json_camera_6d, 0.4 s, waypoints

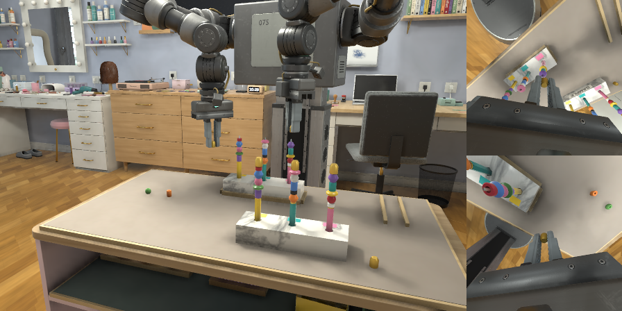R -59 -37 1004, 0 97 26, -90 11 -43, 14. L 151 -73 880, 0 97 25, 37 24 -90, 14. Base. Camera 355, 0 -97 -25
{"right": {"position": [-0.059, -0.037, 1.004], "rotation": [0.443, 0.235, -0.865, -0.896, 0.114, -0.428], "gripper": 0.014}, "left": {"position": [0.151, -0.073, 0.880], "rotation": [0.929, -0.091, 0.359, 0.370, 0.237, -0.898], "gripper": 0.014}, "base": [0.000, 0.000, 0.000]}

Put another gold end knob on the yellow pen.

{"right": {"position": [-0.001, -0.084, 0.943], "rotation": [0.178, 0.263, -0.948, -0.984, 0.050, -0.171], "gripper": 0.012}, "left": {"position": [0.151, -0.074, 0.880], "rotation": [0.932, -0.090, 0.351, 0.362, 0.238, -0.901], "gripper": 0.012}, "base": [0.000, 0.000, 0.001]}
